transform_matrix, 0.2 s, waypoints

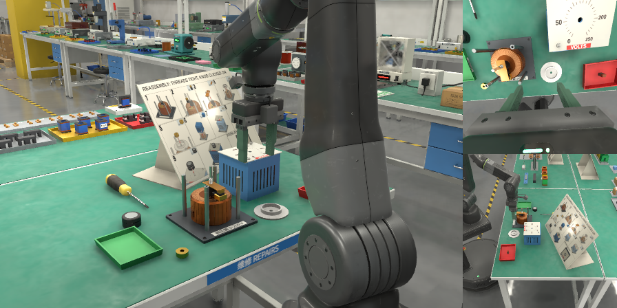R 273 -359 155, 1 1 -100, -58 -81 -1, 70. Base. Camera 86 553 469, 25 -91 -32, -96 -26 1
matrix: 0.811 -0.584 0.006 0.273 -0.584 -0.811 0.005 -0.359 0.002 -0.008 -1.000 0.155; gripper: 0.070
base: 0.000 0.000 0.000

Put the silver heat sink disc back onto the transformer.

matrix: 0.815 -0.580 0.005 0.248 -0.580 -0.815 -0.004 -0.379 0.006 0.000 -1.000 0.122
